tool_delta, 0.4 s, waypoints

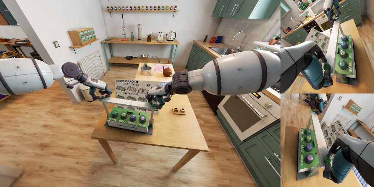R 89 458 417, -1 100 0, -69 0 73, 7, tips 22 37 133, 27 75 135, 9 54 81. L -266 458 486, 0 100 0, -94 0 -33, 16, tips 24 -33 133, 26 -83 135, 9 -55 93. Base. Camera 714, 0 65 76, 100 0 0

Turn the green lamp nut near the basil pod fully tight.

R499499500500499533493t504512495i502488494m500500500 L500500500500500500501t500500500i499500500m500500499 B501500500
